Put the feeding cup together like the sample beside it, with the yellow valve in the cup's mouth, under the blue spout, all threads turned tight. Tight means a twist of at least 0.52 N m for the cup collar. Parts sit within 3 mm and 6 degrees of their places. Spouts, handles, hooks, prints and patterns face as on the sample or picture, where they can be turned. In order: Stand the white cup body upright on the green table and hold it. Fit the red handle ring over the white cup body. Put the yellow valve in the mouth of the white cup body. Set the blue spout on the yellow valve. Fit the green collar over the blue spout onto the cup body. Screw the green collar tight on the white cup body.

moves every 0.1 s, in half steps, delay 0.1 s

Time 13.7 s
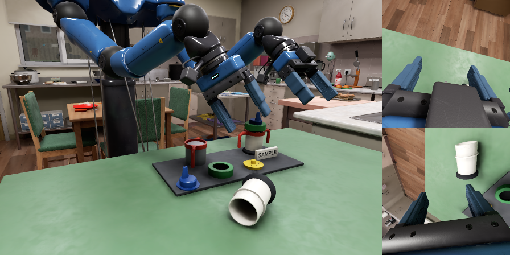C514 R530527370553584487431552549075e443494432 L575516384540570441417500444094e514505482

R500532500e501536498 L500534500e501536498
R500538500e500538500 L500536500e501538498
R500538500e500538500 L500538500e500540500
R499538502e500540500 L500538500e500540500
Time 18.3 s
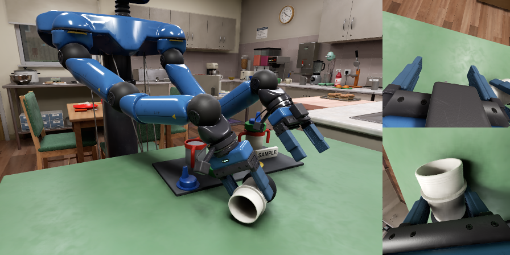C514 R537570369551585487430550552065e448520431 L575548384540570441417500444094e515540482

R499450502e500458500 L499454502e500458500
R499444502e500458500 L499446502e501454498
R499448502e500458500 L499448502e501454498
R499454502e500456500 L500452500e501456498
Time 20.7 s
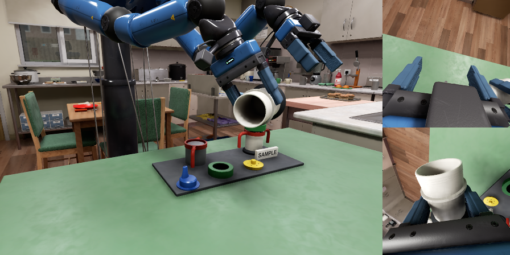C514 R537519369551585487430550552065e448469431 L575497384540570441417500444094e514489482

hold
hold
R486502505 L487506510
R474512511496498499500 L476516519502500501500
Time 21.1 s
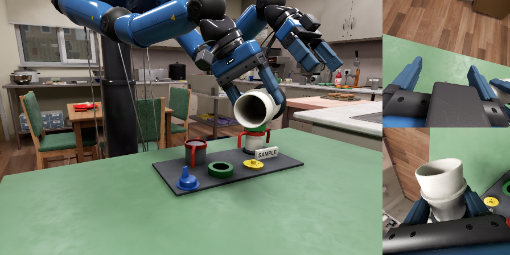C514 R537519369551585487430550552065e448469431 L575497384540570441417500444094e514489482

R461522515487494498500 L461528528506502502500
R451526518477490498500 L452534534510504503500
R442532521467488497500 L441542541515506504500
R433536522454484498500 L433548549518508506500
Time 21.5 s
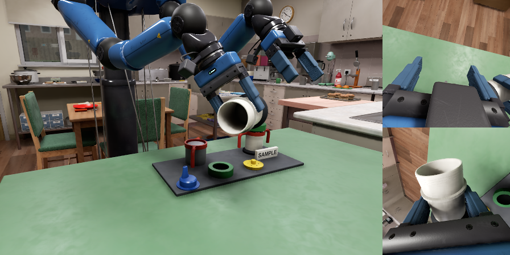C514 R527525372553582479429557541065e441488437 L566504391538574444416502446094e510496486

R424540525446480502500 L428556556521510508500
R421538525442482504500 L424558558523512510500
R424536525440484507500 L422558557526512509500
R424538525440486510500 L424558558526512509500
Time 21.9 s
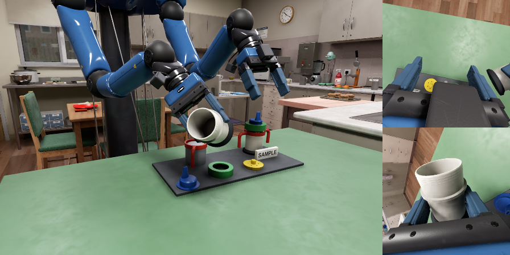C514 R510534378556569454424565505065e423512454 L550517403529584454412505454094e503505492

R422540524442488514500 L424556558523512510500
R419540524442490517500 L424558558522512511500
R420538527441492518500 L423558555522512511500
R418538529443496519500 L424556558522512511500
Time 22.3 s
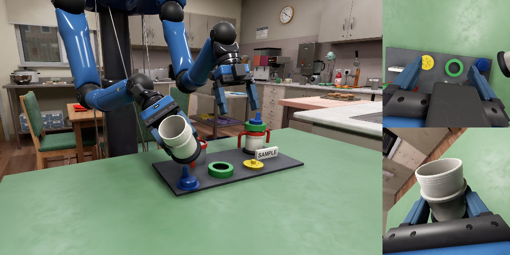C514 R493543383554550432418550471065e404525473 L533530415519592467407506463094e496513499

R425536526447498520500 L429552554522510511500
R438530523456500519500 L441544545517508510500
R447528517462502517500 L449536537514508508500
R451528515465502516500 L452536537514508508500
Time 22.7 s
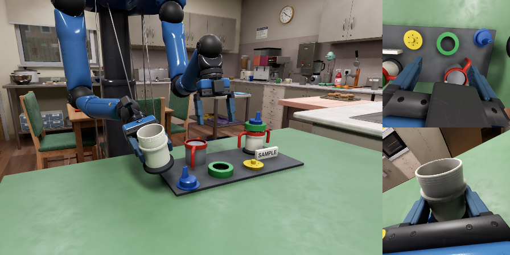C514 R477551389549529418413523456065e388529487 L519540426510597479405503470094e490518506

R452532517471504516500 L449538537511508508500
R453534519474504515500 L449536537510506507500
R464532515480502510500 L456530535508504506500
R478530509489502504500 L465524526
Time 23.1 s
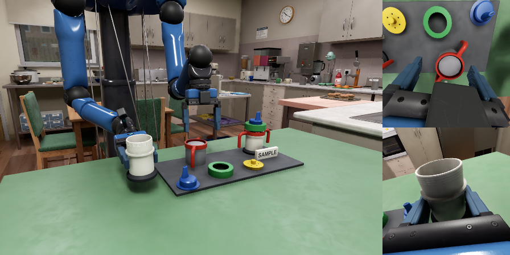C514 R467559392545516412411503455065e381529493 L508549434504599487403500476094e486521512

R490520503 L480514513502502501500
R497506500 L495506504
hold
hold
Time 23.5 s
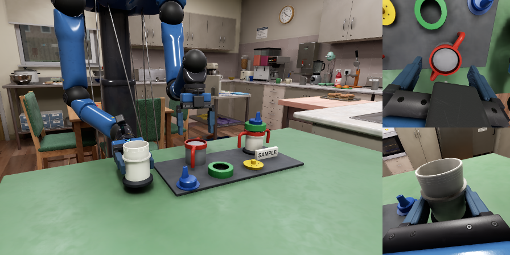C514 R465562393544514411410501456065e380529493 L504551437503599488403500477094e484523516

L499498502
hold
hold
R500496500
